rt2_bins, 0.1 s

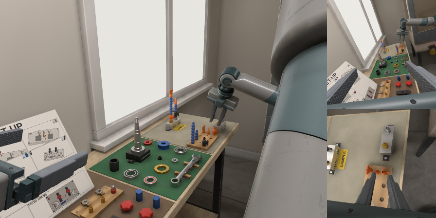R 608 -437 96, 35 -24 -90, -93 -22 -30, 30. L 453 397 329, 46 -86 -22, -89 -42 -19, 128. Base. Camera 37 539 525, 65 -69 -31, -73 -68 -1

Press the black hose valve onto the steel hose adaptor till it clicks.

0 124 138 127 117 127 164 196 128 128 128 128 128 128 0 128 128 128
